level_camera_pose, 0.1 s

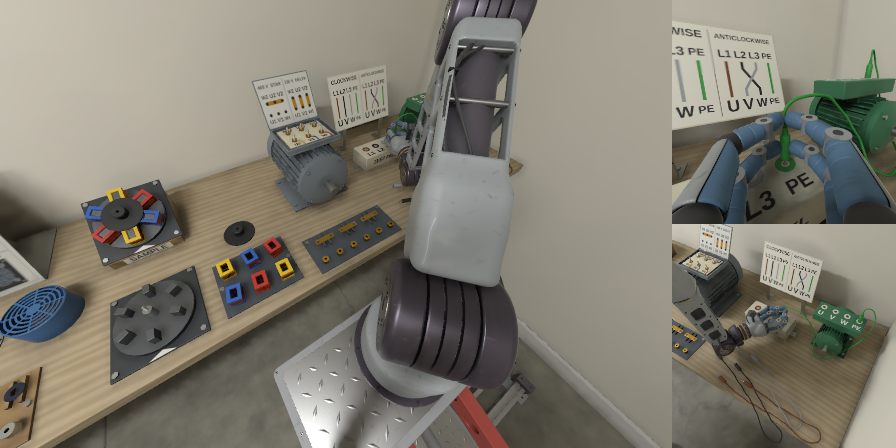R 223 424 800, -8 -3 100, 100 -1 8, 0, tips 18 -7 147, 18 9 147, -18 13 146, -18 -10 146. Base. Camera 525, 0 78 63, 100 0 0
R556606450492497600600499508000t500500500i500500500m500500500r500500500 B500500500

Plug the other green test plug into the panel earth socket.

R556607450t501513494i500481492m500485494r500514494
